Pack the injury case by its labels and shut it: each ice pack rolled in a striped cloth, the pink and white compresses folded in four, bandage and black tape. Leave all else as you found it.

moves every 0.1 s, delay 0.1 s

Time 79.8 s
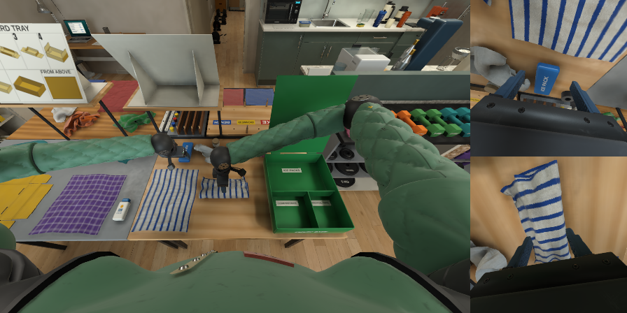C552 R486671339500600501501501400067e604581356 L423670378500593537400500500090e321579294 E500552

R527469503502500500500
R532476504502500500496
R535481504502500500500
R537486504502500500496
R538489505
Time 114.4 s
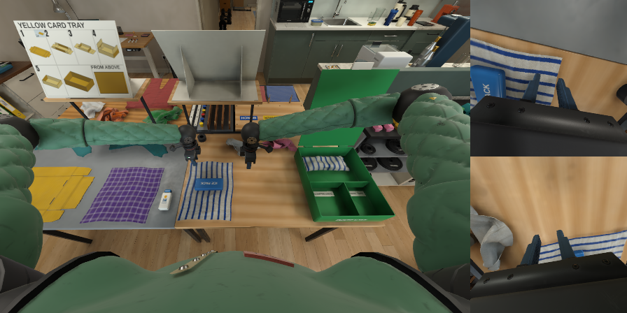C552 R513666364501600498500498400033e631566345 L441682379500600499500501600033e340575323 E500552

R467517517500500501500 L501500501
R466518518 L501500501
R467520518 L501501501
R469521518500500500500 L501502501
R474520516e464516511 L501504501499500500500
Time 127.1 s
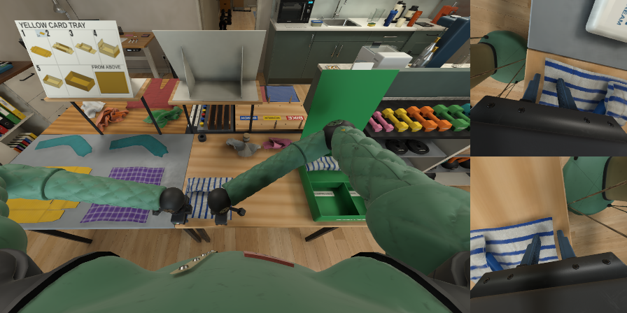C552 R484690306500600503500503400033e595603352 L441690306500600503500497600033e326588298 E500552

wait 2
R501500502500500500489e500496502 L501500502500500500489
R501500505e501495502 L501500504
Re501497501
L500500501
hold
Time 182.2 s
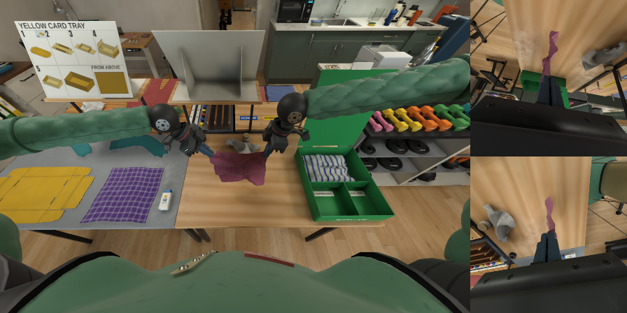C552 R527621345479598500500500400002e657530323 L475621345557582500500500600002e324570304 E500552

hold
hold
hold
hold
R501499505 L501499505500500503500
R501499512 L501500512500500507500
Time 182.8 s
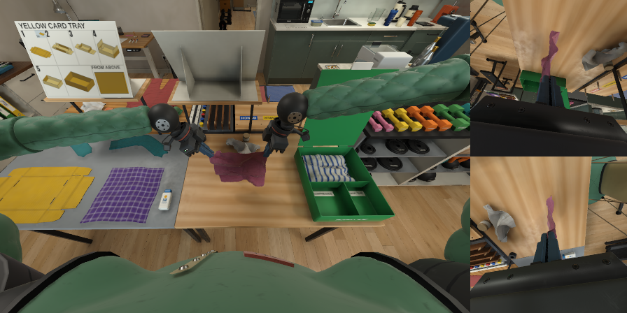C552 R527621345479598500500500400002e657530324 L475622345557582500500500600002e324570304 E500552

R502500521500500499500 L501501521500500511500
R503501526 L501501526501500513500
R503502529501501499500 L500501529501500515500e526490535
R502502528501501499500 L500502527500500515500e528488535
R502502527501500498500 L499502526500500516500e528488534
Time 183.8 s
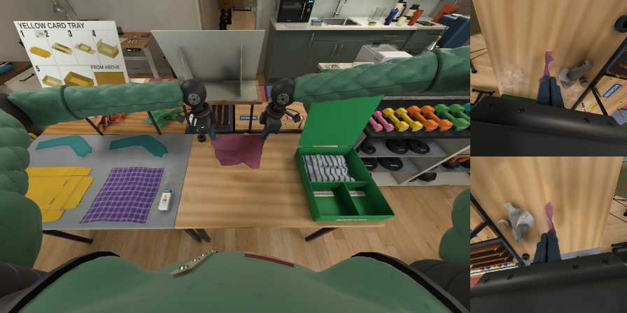C552 R528626373482598500500500400002e651532329 L474626373521598500500500600002e343562329 E500552

R500517515 L499517515502500500500
R500521506502500500500 L500521506503500500500
R500523495504500500500 L500524495504500500500
R500524488505501500500e498512504 L500524487504500500500
R500522483505501500500 L500522483505500500500
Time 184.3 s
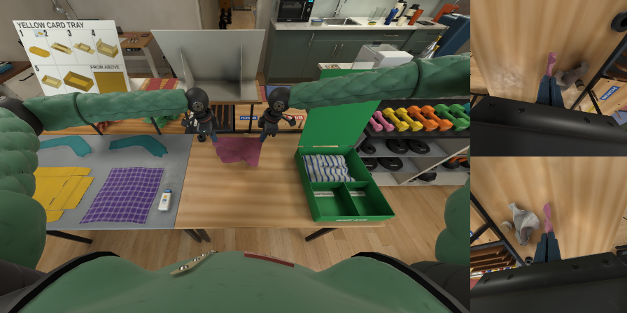C553 R528636377482598503500503400002e648536332 L474636377521598503500496600002e346567330 E500552

R500521481505500500500 L500521482505500500500
R500520480505500500500 L500520481505500500500
R500519480506500500500 L500519480505500500500e498510496
R500518479506500500500 L500518478506500500500
R500517478505500500500 L500517478505500500500
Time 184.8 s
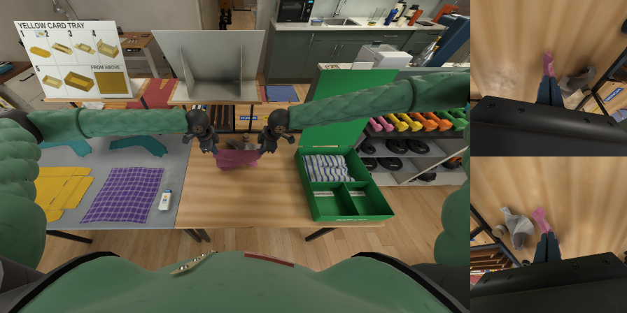C552 R528648367482598513500513401002e650542332 L474648368521597512500487599002e343573327 E500552

R500516477504500500500e497513502 L500517478505500500500
R500518477504500500500 L499517477505500500500
R499517478505500500500 L499517477504500500500
R499516477504500500500 L500517477504500500500
R500516477504500500500 L501516477504500500500
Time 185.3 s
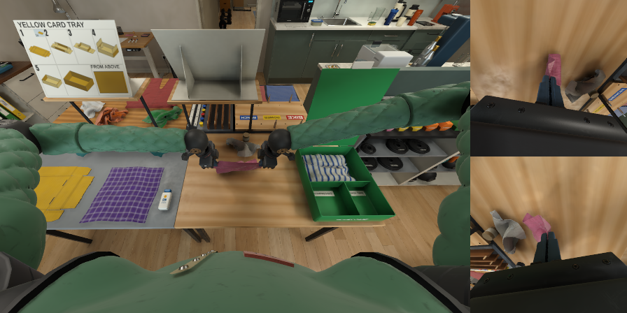C552 R528657356482596521500521402002e651549331 L474657356521596521500479598002e341579323 E500552

R500516476504500500500 L500516476504500500500e500513494
R500516476504501500500 L500516476504500500500e500513494
R500516475504500500500 L500515476504500500500e500513494
R500516475504500499500 L500515474503500500500e500516493
R500514474504500500500 L500513475503500500500e500515493
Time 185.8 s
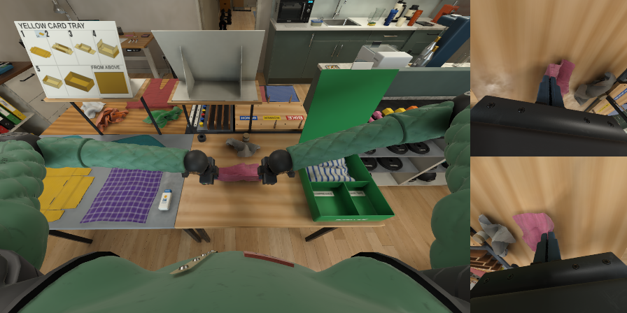C552 R528666344482595527500528404002e652560330 L474666344521594527500472596002e340588319 E500552

R500513474503500500500 L499514474503500500500e500515493
R500513473502500500500 L499513473e500514493
R500512473502500500500 L500512474502500500500e500514493
R500511475502500500500 L500511474502500500500e501514493
R500511475502500500500 L500511475502500500500e501513493
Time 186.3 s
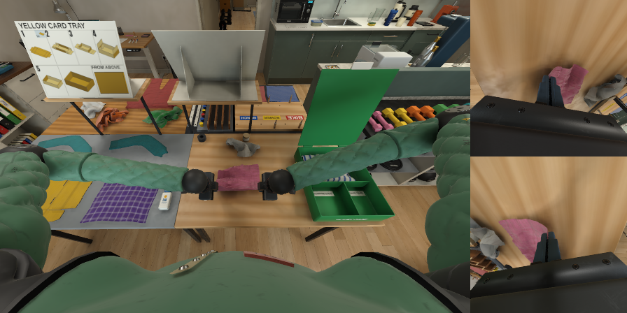C552 R528674331482593532500532405002e652571329 L474674331521593531500468595002e340595315 E500552

R500508479502500500500 L500508479e501510495
R500506484 L500506484501500500500
R500504488 L500504488
R500501493 L500501494501500500500
hold
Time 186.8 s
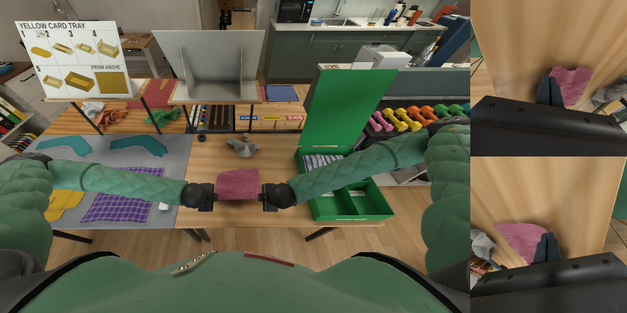C552 R528677323482593533500534406002e651579327 L474677323521592533500466594002e340601312 E500552

R500499499
L500499499
hold
R500496502499500500500 L500496501498500500500
R500492505496500500500 L500492504496500500500
R500489509493500500500 L500488508493500500500
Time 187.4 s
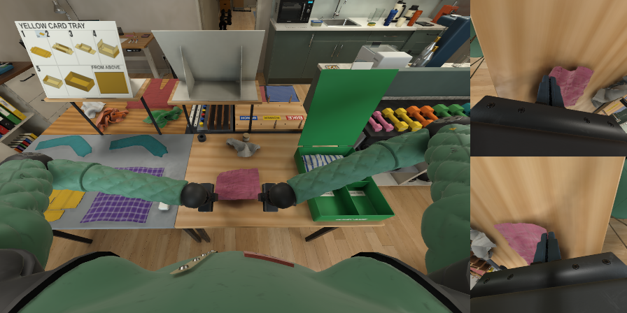C552 R528676324483594531500531405002e652577327 L474676324521593531500468595002e340600312 E500552

R500487512492500500500e498473508 L500487510491500500500
R500487514491500500500 L500488512490500500500
R500488516490500500500 L500489513490500500500
R500491516489500500500 L500491513490500500500
R500492516489500500500 L500492513490500501500
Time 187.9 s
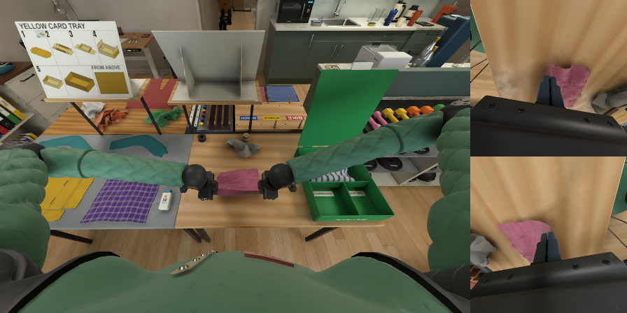C552 R528671331483597516500516401002e651567330 L474672330521596516500484599002e339593316 E500552

R499493516490500500500 L500493514490500501500
R500493517490500500500 L501494514489500500500
R500495517489500500500 L501495515489500500500
R500495517489500500500 L501495514490500500500
R500497517489500500500e489490510 L501496515490500500500
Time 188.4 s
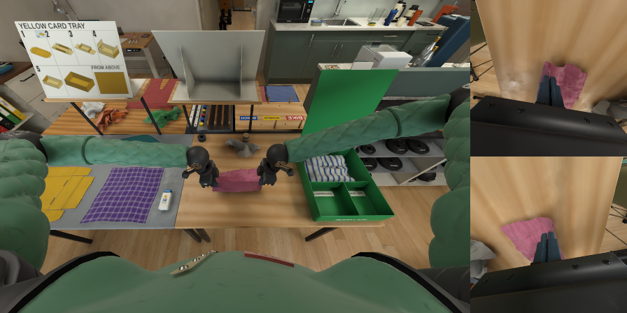C552 R528669340483598497500497400002e649557333 L474669337521598497500503600002e341587320 E500552

R500498517490500500500e489493510 L500498514489500500500e508494511
R500500517490500500500e489498509 L500500515489500500500e509494512
R500500517489500500500 L500500515490500500500e511498511
R500501517489500500500 L501502515490500500500
R499502516490500500500 L501503514490500500500
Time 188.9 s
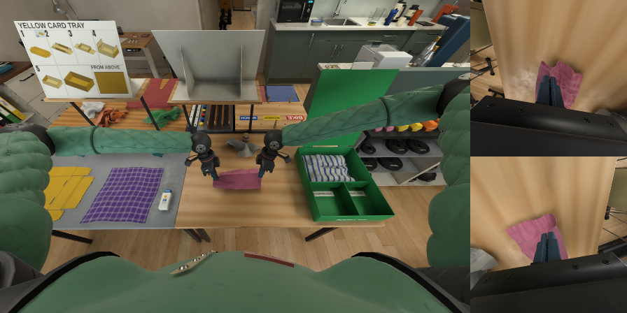C552 R528669349483596478500477403002e645553336 L474669346521595478500522597002e345584325 E500552

R500504514491500500500 L500504513491500500500
R500504512492501500500 L500504510492500500500
R500502509494500500500 L500502507494500500500
R500501505496500500500 L501501505496500500500
R501500501498500500500 L500500502
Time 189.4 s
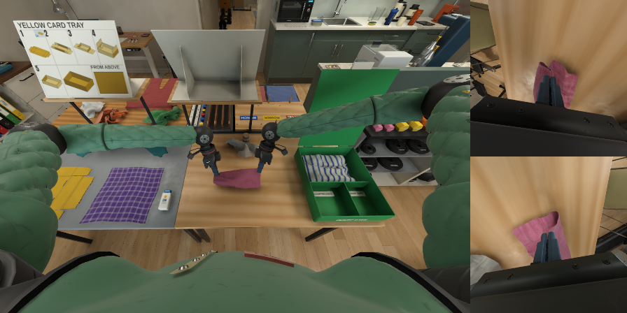C553 R528671356483592464500464407002e641557339 L474671351521591464500536593002e349586328 E500552

hold
R500499499
hold
hold
hold
L500499500
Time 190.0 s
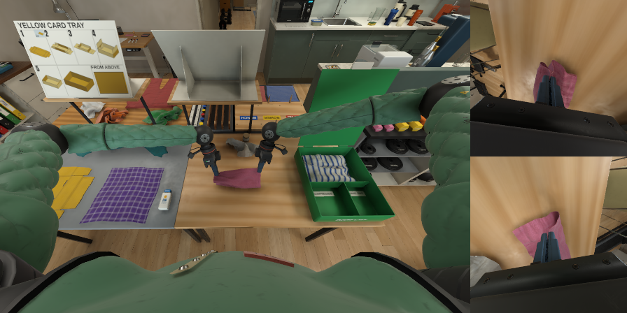C552 R528671357483591463500463407002e641558339 L474671352521591464500537593002e349586328 E500552

L499499500
hold
hold
hold
hold
R500497494502500500500 L500497495502500500500
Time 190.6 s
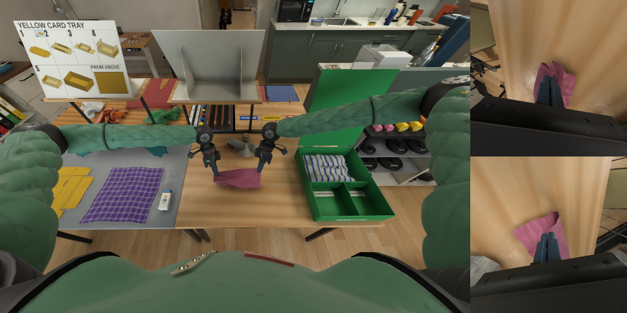C552 R528671357483591463500463407002e641558339 L474671352521591464500537593002e349586328 E500552

R500494488505500500500e502494499 L500494489505500500500
R501492482508500500500e505489497 L500492483508500500500
R500491478510500500500e505492496 L500491479510500500500
R500493476512500499500e505494496 L499493477512500501500
R500495475512500499500e506495496 L499495477512500501500
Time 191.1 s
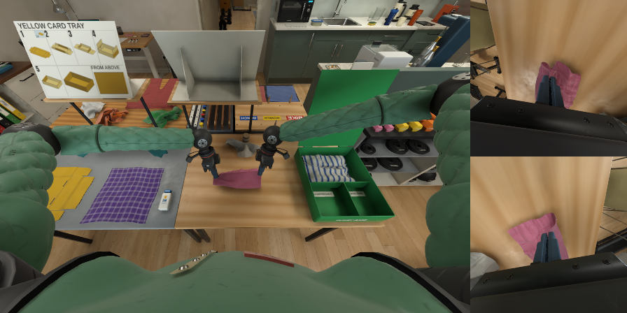C552 R528669350482595473500473404002e644554337 L474669346521594473500527596002e346585325 E500552

R500497476511500500500 L500498477511500500500
R500501475510500500500 L500501475510500499500e494502493
R500503476509500500500 L500503475509500500500e495505493
R501505476508500500500 L500505475508500500500e497508493
R501507477508500500500 L500507474508500500500
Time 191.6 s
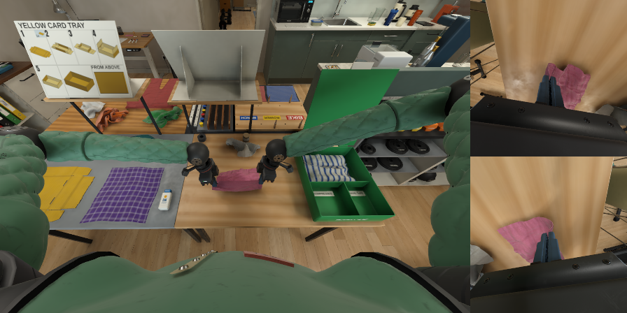C552 R528668338483598492500492400002e647553335 L474668335521598493500508600002e341585321 E500552

R501508478508500500500 L499508475508500500500
R500510478508500500500 L499510476507500500500
R500512478507500500500e505529492 L500511477507500500500
R500514481506500500500e506536488 L500514478506500500500
R500516482506500500500e504533490 L500516480505500500500
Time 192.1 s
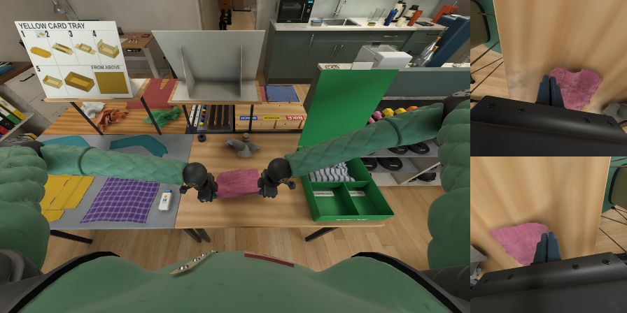C552 R528673327483598506500506400002e650564332 L474674323521598506500494600002e340592316 E500552

R500518484505500500500 L500518482505500500500
R500520484504500500500 L500520484504500500500
R500520487503500500500 L499520486503500500500
R500517489 L499517490
R500512493 L500513493e503504501
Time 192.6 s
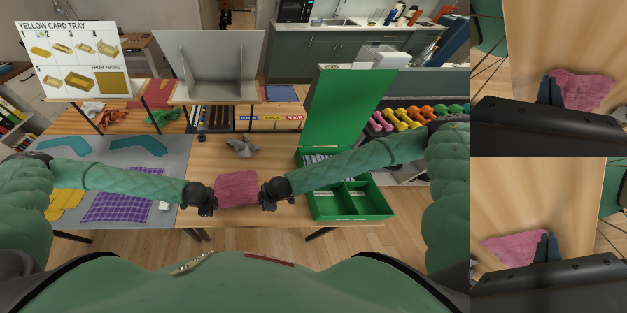C552 R528684319483598513499513401002e651578328 L474684314521597513500486599002e340601312 E500552

R500509495 L500510495e503502502
R500504498 L500504497
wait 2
R500499499
R500499499500500500523
L500501499
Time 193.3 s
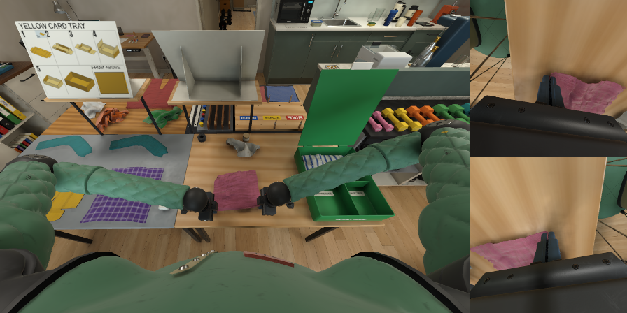C552 R528688318483598513500514401002e650582327 L473688312521597514500486599002e341604311 E500552

L500503499
hold
hold
hold
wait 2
R500490499
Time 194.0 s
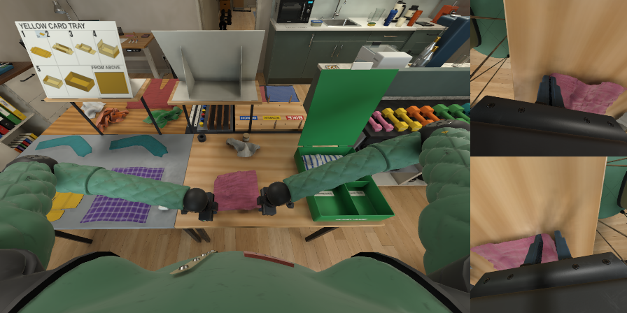C552 R528688318483598513500514401025e650582327 L473689312521597514500486599002e341604311 E500552

R500481500
R498474503499500499500e499479508
R495472505496499498500
R489479510491499496500
R484490513488500495500
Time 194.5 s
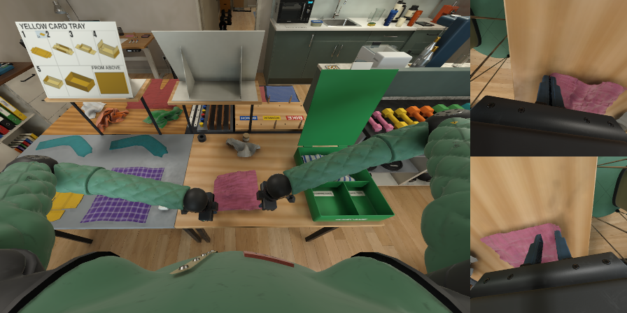C552 R527678320484598509501509400025e649575330 L473689312521597514500486599002e341604311 E500552

R487496510491500497500
R494498503
hold
hold
hold
